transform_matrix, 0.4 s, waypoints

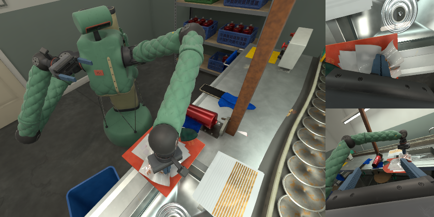R 528 32 1087, 40 91 -10, 91 -41 -9, 110. L 918 356 848, 0 0 -100, 37 -93 0, 2. Camera 1176 352 1441, -71 3 -71, 10 99 -6
right matrix: 0.126 0.906 0.404 0.528 0.049 -0.412 0.910 0.032 0.991 -0.095 -0.097 1.087; gripper: 0.110
left matrix: 0.930 0.366 0.000 0.918 0.366 -0.930 -0.003 0.356 -0.001 0.003 -1.000 0.848; gripper: 0.002

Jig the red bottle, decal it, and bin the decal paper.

right matrix: 0.125 0.906 0.404 0.528 0.048 -0.412 0.910 0.032 0.991 -0.094 -0.095 1.087
left matrix: 0.931 0.366 0.000 0.916 0.366 -0.931 -0.002 0.354 0.000 0.002 -1.000 0.872; gripper: 0.000
